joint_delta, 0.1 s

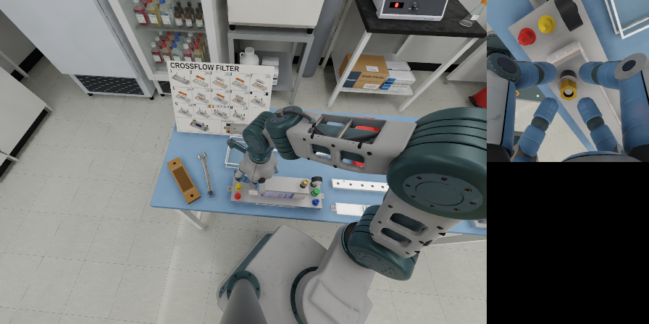R joints -6 -88 12 117 0 51 130, 202 352 136, 0 0 -100, 81 -58 0, 39, tips 0 -29 157, 29 0 157, 0 29 158, -29 0 157. Torso joints 590. Base. Head 43 62. Camera -14 207 742, 34 32 -89, 69 -73 0

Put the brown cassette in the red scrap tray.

R499501490495500515500501t500500499i501500500m500500500r500500500 B500500500
